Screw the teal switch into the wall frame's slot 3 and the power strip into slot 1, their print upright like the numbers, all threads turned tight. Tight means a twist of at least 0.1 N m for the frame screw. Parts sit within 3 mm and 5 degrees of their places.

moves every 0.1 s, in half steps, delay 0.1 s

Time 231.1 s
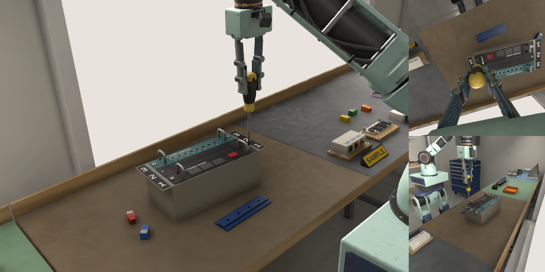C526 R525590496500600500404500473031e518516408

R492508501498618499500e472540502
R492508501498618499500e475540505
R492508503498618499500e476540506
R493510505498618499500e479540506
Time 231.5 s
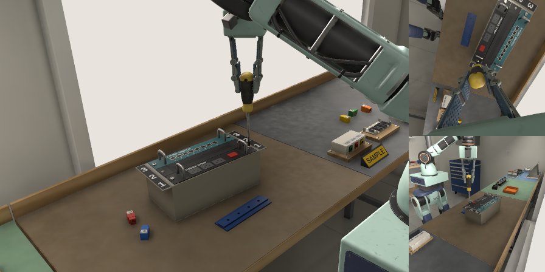C526 R524590496500600500418500557031e513523409

R495510506498618499500e482538508
R496510507498618499500e484540510
R498510506498618499500e487536512
R499510507498618499500e488534511
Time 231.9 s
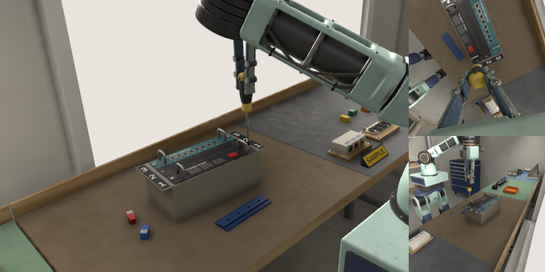C526 R523590498500600500481500598031e510531411

R500510506500618497500e489532509
R502508507500610497500e492528509
R502502504498568499500e496518507
R500494500500518500500
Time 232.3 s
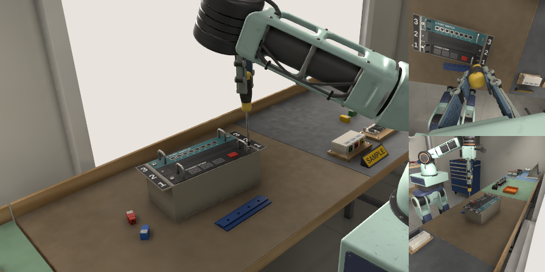C526 R524590499500600500558500582031e509535414

R498492496500456500500
R497494495500408500500e505478491
R497498495502388501500
R498500493502384501500e507472485
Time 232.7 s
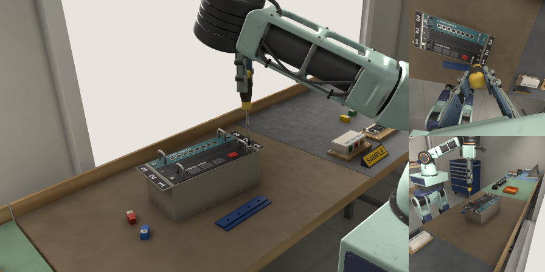C526 R523589498500600500520500598031e510531412

R499498492500384500500
R504498493500384500500e513470491
R505498494499384502500e515468492
R505500494499384502500e517468493
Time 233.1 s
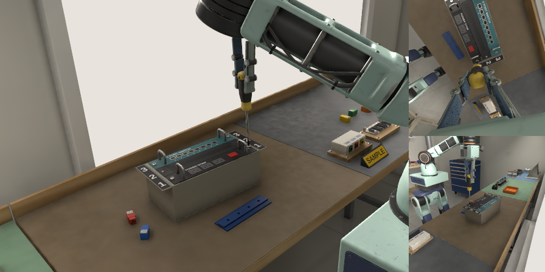C526 R523589497500600500437500578031e513524409

R504500495500384500500e519466493
R505498497500384500500
R507498498502384501500e524464497
R509498502500386503500
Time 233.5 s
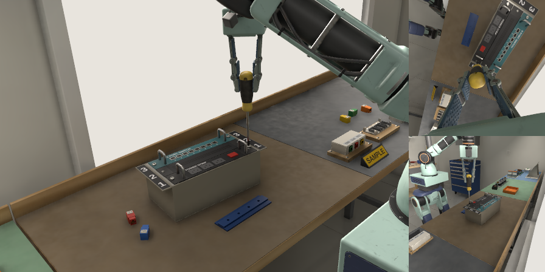C526 R525589496500600500400500491031e518517408

R506500502500384500500e529466504
R507498504500384500500e527470505
R506500502500384500500e529470506
R505498507502382501500
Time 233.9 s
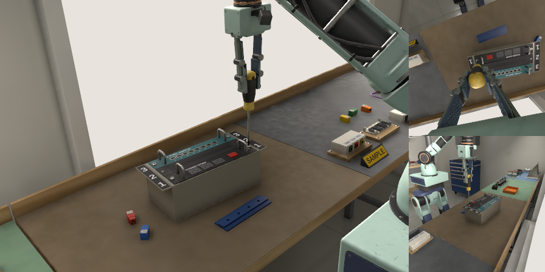C526 R526589496500600500435500424031e524509409

R503498508502382501500e533472510
R502498507500384500500e529478512
R499500507500384500500
R498500506500384503500e531480513
